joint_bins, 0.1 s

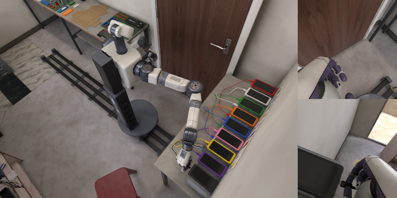R joints 81 66 96 83 -89 -51 36, -176 -810 917, 2 -34 -94, -100 -5 0, 0, tips 16 37 105, 19 57 107, 7 45 63, -10 43 56, -22 41 51. L joints 15 27 -27 126 52 -96 54, 365 64 783, -51 -44 -74, -86 21 46, 14, tips 17 -26 106, 17 -67 108, 7 -43 74, -10 -40 66, -21 -39 60. Torso joints 604. Base. Camera -443 -924 2104, 31 45 -84, 72 -69 -10

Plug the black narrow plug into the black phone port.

128 128 129 126 127 128 130 0 128 128 128 128 128 128 128 128 128 128 128 128 128 128 128 128 128 128 128 128 128 128 39 128 128 128 128 128 128 128 128 128 128 128 128 128 128 128 128 128 128 128
